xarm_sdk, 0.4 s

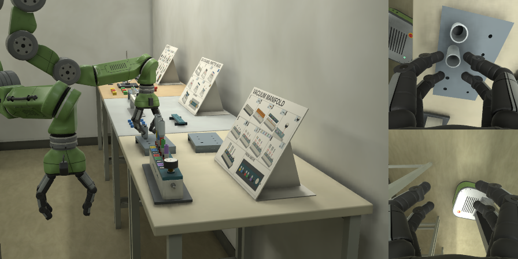R 367 -461 935, 0 0 -100, -96 -27 0, 68, tips 18 -42 146, 18 42 146, -18 42 146, -18 -42 147. L 458 374 923, -1 0 -100, 88 47 -1, 28, tips 18 22 147, 18 -22 147, -18 -22 147, -18 22 146. Base. Camera 680 -1531 1384, -2 97 -23, 100 2 0
right.set_servo_cartesian([366.8, -461.3, 934.9, 179.8, -0.1, -74.4])
right.set_gripper_position(456)
right.move_thumb(18.4, -42.1, 146.4)
right.move_index(18.4, 41.6, 146.3)
right.move_middle(-18.4, 42.0, 146.2)
right.move_ring(-18.4, -41.7, 146.6)
left.set_servo_cartesian([457.8, 374.3, 922.7, -179.4, 0.0, 117.8])
left.set_gripper_position(191)
left.move_thumb(18.3, 22.2, 146.7)
left.move_index(18.4, -22.2, 146.8)
left.move_middle(-18.4, -21.8, 146.7)
left.move_ring(-18.4, 22.2, 146.3)
base.move(0.0, 0.0, 0.0)

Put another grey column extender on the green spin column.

right.set_servo_cartesian([366.6, -461.2, 934.9, 179.8, -0.1, -74.4])
right.set_gripper_position(460)
right.move_thumb(18.4, -42.3, 146.4)
right.move_index(18.4, 42.4, 146.3)
right.move_middle(-18.4, 42.3, 146.2)
right.move_ring(-18.4, -42.4, 146.6)
left.set_servo_cartesian([457.4, 374.2, 919.7, -179.6, -0.1, 117.8])
left.set_gripper_position(170)
left.move_thumb(18.3, 19.2, 146.7)
left.move_index(18.4, -19.2, 146.8)
left.move_middle(-18.4, -18.8, 146.7)
left.move_ring(-18.4, 20.2, 146.3)
